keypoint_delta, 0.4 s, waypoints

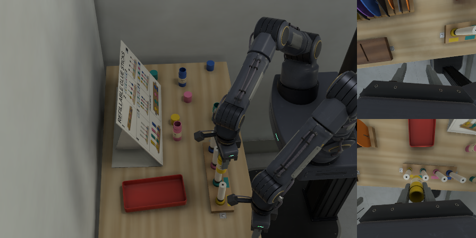R 159 1218 845, 0 100 0, -22 0 98, 32. L 248 1248 629, 0 100 0, 15 0 99, 52. Base. Camera 1430, 1 77 64, 100 -1 0

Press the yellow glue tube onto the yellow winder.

R505517461498499510501499491 L500500500 B500500500
